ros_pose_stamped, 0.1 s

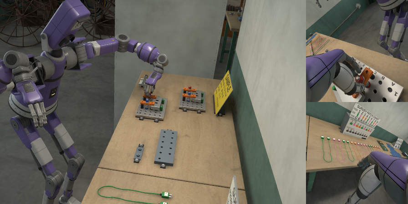R 375 -406 318, 0 0 -100, 92 -38 0, 96, tips 15 -12 123, 21 106 124, 4 106 125, -13 107 122. L 436 424 87, 0 1 -100, 10 100 1, 28, tips 16 -25 125, 24 -68 125, 6 -67 125, -10 -40 62. Base. Camera 1193 -1091 954, -38 79 -48, 88 47 7
right_pose: {position: {x: 0.3750, y: -0.4062, z: 0.3185}, orientation: {x: -0.831, y: -0.556, z: -0.002, w: 0.001}}
right_gripper: {position: 0.0960}
right_thumb: {thumb_x: 0.0150, thumb_y: -0.0121, thumb_z: 0.1231}
right_index: {index_x: 0.0211, index_y: 0.1057, index_z: 0.1242}
right_middle: {middle_x: 0.0040, middle_y: 0.1063, middle_z: 0.1253}
right_ring: {ring_x: -0.0125, ring_y: 0.1067, ring_z: 0.1216}
left_pose: {position: {x: 0.4361, y: 0.4236, z: 0.0871}, orientation: {x: -0.048, y: -0.999, z: -0.004, w: 0.001}}
left_gripper: {position: 0.0280}
left_thumb: {thumb_x: 0.0161, thumb_y: -0.0246, thumb_z: 0.1246}
left_index: {index_x: 0.0240, index_y: -0.0679, index_z: 0.1253}
left_middle: {middle_x: 0.0058, middle_y: -0.0673, middle_z: 0.1253}
left_ring: {ring_x: -0.0098, ring_y: -0.0404, ring_z: 0.0615}
base: {forward: 0.0000, left: 0.0000, turn_left: 0.000}

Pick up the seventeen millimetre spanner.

right_pose: {position: {x: 0.3749, y: -0.4063, z: 0.3184}, orientation: {x: -0.831, y: -0.556, z: -0.002, w: 0.001}}
right_thumb: {thumb_x: 0.0149, thumb_y: -0.0120, thumb_z: 0.1231}
left_pose: {position: {x: 0.4353, y: 0.4235, z: 0.0871}, orientation: {x: 0.186, y: -0.982, z: -0.003, w: 0.000}}
left_gripper: {position: 0.0283}
left_thumb: {thumb_x: 0.0153, thumb_y: -0.0249, thumb_z: 0.1246}
left_index: {index_x: 0.0244, index_y: -0.0682, index_z: 0.1253}
left_middle: {middle_x: 0.0061, middle_y: -0.0684, middle_z: 0.1250}
left_ring: {ring_x: -0.0098, ring_y: -0.0403, ring_z: 0.0651}
base: {forward: 0.0001, left: 0.0001, turn_left: 0.000}
